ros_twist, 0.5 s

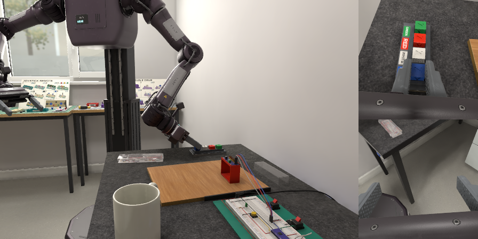R 357 -150 918, 13 84 -53, 99 -17 -1, 110. L 186 486 784, -41 69 -59, 86 51 0, 19. Base. Camera 1081 678 1052, -94 -28 -18, -28 96 0

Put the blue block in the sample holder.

right_twist: {linear: {x: 0.000, y: 0.000, z: 0.000}, angular: {x: 0.00, y: 0.00, z: 0.00}}
right_gripper: {position: 0.110}
left_twist: {linear: {x: 0.000, y: 0.000, z: -0.004}, angular: {x: 0.01, y: 0.00, z: 0.00}}
left_gripper: {position: 0.030}
cmd_vel: {linear: {x: 0.000, y: 0.000}, angular: {z: 0.000}}
